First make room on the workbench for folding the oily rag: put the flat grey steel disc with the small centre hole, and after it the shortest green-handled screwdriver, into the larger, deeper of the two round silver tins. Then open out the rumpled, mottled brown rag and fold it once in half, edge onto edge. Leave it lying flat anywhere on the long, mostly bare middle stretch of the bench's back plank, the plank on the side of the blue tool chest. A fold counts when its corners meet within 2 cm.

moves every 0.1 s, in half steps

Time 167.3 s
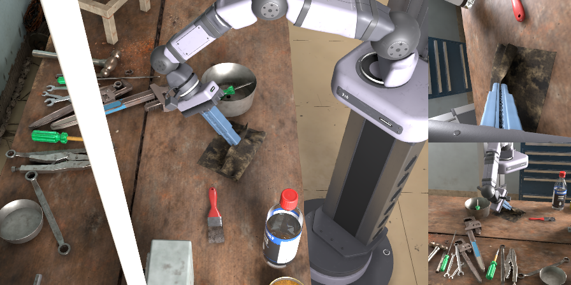C550 R513767473563570466438571532003e531669493

R439524531
R455520523
R474512512
hold
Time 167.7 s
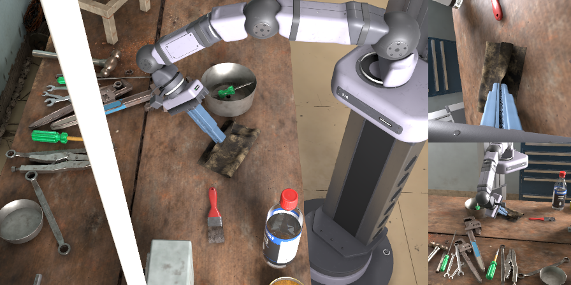C550 R505770478562570466438571532003e528684495

hold
hold
hold
hold
R497496499507500514513
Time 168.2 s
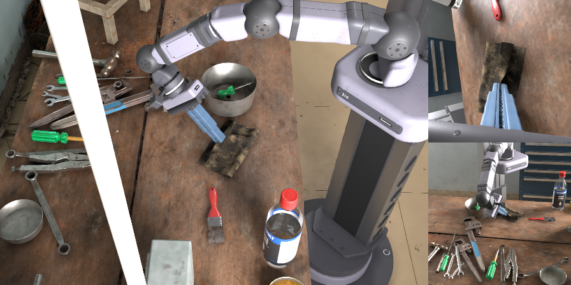C550 R505770477562571466437571533003e528683495

R498492501513500527527
R498488501518500534500
R498492504519500533512
R497492502519500533500
